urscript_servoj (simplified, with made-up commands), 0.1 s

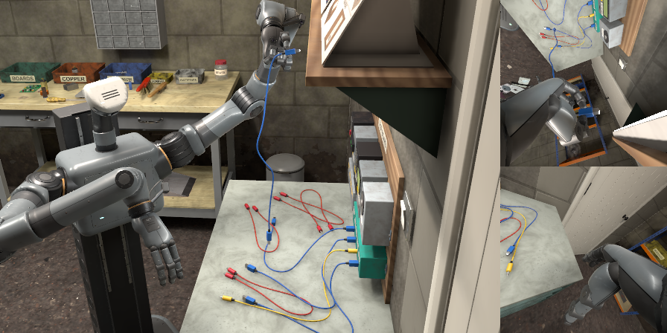R joints 79 58 -48 113 -113 95 -114, 503 -50 201, 0 0 -100, 100 0 0, 96, tips 17 -13 122, 29 106 123, 6 107 125, -18 107 121. L joints 104 102 -44 70 -56 88 -4, 465 376 657, 89 -39 22, -12 27 96, 1, tips 15 -34 107, 25 -57 110, 6 -45 63, -14 -43 56. Torso joints 566. Base. Camera 1508 -472 1002, -74 51 -45, 58 82 -3
right: servoj([1.3858, 1.0164, -0.8407, 1.9645, -1.9753, 1.6640, -1.9976])
right: rq_move(0)
right: set_thumb([0.017, -0.013, 0.122])
right: set_index([0.029, 0.106, 0.123])
right: set_middle([0.006, 0.107, 0.125])
right: set_ring([-0.018, 0.107, 0.121])
left: servoj([1.8120, 1.7872, -0.7719, 1.2263, -0.9854, 1.5358, -0.0756])
left: rq_move(253)
left: set_thumb([0.015, -0.034, 0.107])
left: set_index([0.025, -0.057, 0.110])
left: set_middle([0.006, -0.045, 0.063])
left: set_ring([-0.014, -0.043, 0.056])
set_torso([0.566])
set_base([0.000, 0.000, 0.0000])

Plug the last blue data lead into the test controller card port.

right: servoj([1.3855, 1.0161, -0.8407, 1.9635, -1.9750, 1.6636, -1.9982])
left: servoj([1.8116, 1.7891, -0.7716, 1.2285, -0.9874, 1.5329, -0.0732])
left: rq_move(255)
left: set_thumb([0.021, -0.054, 0.096])
left: set_index([0.023, -0.037, 0.096])
set_base([0.000, 0.000, 0.0005])
